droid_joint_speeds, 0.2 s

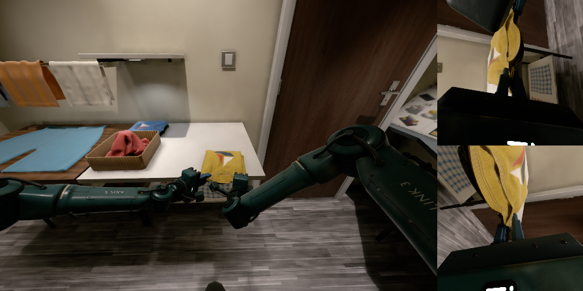R joints 95 13 -131 107 -163 92 43, 550 -101 10, 93 -22 -29, 29 -7 96, 8. L joints 79 40 -109 107 -18 -29 12, 552 34 14, 73 -61 -32, -25 20 -95, 8. Torso joints 256. Base. Head -1 31. Camera 119 -2 427, 85 -2 -52, -2 -100 0

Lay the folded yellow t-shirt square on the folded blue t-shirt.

[0.18, 0.06, 0.14, 0.06, 0.18, -0.01, -0.15, 0.95, 0.27, 0.03, -0.03, 0.03, 0.27, 0.12, -0.09, 0.96, 0.000, 0.000, 0.000, 0.00, 0.00, 0.00]
